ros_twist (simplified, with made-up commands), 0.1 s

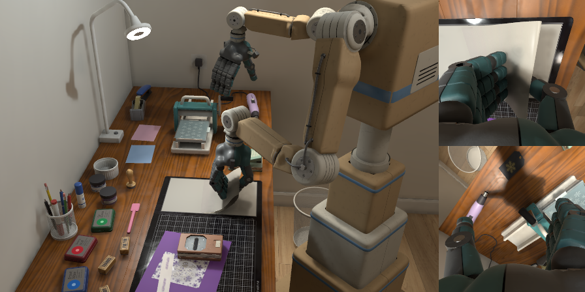R 643 32 232, 0 0 -100, 0 100 0, 156, tips 0 -96 181, 43 93 184, 14 93 184, -14 93 184, -43 93 184. L 294 372 56, 5 3 -100, -70 -71 -6, 17, tips 0 22 180, 43 -21 183, 14 -21 183, -14 -21 183, -43 -21 183. Camera -663 1232 1017, 65 -55 -53, -65 -76 0

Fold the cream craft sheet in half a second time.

right_twist: {linear: {x: 0.000, y: 0.000, z: 0.000}, angular: {x: 0.00, y: 0.00, z: 0.00}}
right_gripper: {position: 0.156}
right_thumb: {thumb_x: 0.000, thumb_y: 0.000, thumb_z: 0.000}
right_index: {index_x: 0.000, index_y: 0.000, index_z: 0.000}
right_middle: {middle_x: 0.000, middle_y: 0.000, middle_z: 0.000}
right_ring: {ring_x: 0.000, ring_y: 0.000, ring_z: 0.000}
right_little: {little_x: 0.000, little_y: 0.000, little_z: 0.000}
left_twist: {linear: {x: -0.003, y: -0.003, z: -0.012}, angular: {x: 0.00, y: 0.00, z: 0.00}}
left_gripper: {position: 0.025}
left_thumb: {thumb_x: 0.000, thumb_y: 0.026, thumb_z: 0.004}
left_index: {index_x: 0.000, index_y: -0.040, index_z: 0.002}
left_middle: {middle_x: 0.000, middle_y: -0.040, middle_z: 0.002}
left_ring: {ring_x: 0.000, ring_y: -0.040, ring_z: 0.002}
left_little: {little_x: 0.000, little_y: -0.040, little_z: 0.002}
